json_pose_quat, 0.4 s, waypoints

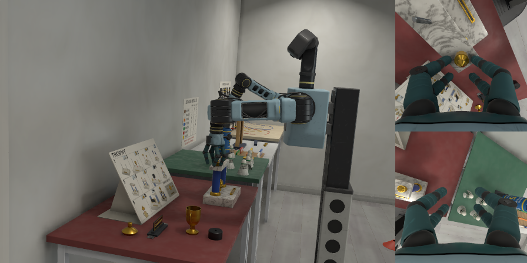R 455 -345 364, 41 -11 -91, 33 -91 25, 48, tips 19 -32 131, 19 32 131, -19 33 131, -19 -33 131. L 423 -6 194, 0 0 -100, -77 63 0, 34, tips 19 25 131, 19 -25 131, -19 -23 131, -19 23 131. Base. Camera 57 1757 587, 25 -96 -14, -96 -26 6
{"right": {"position": [0.455, -0.345, 0.364], "rotation": [0.094, 0.958, 0.190, 0.194], "gripper": 0.048, "thumb": [0.019, -0.032, 0.131], "index": [0.019, 0.032, 0.131], "middle": [-0.019, 0.033, 0.131], "ring": [-0.019, -0.033, 0.131]}, "left": {"position": [0.423, -0.006, 0.194], "rotation": [0.000, -0.427, 0.904, 0.001], "gripper": 0.034, "thumb": [0.019, 0.025, 0.131], "index": [0.019, -0.025, 0.131], "middle": [-0.019, -0.023, 0.131], "ring": [-0.019, 0.023, 0.131]}, "base": [0.000, 0.000, 0.000]}

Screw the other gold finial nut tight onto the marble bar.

{"right": {"position": [0.455, -0.346, 0.364], "gripper": 0.049, "thumb": [0.019, -0.033, 0.131]}, "left": {"position": [0.405, -0.003, 0.196], "rotation": [0.000, -0.810, 0.587, 0.002], "middle": [-0.019, -0.024, 0.131], "ring": [-0.019, 0.024, 0.131]}}
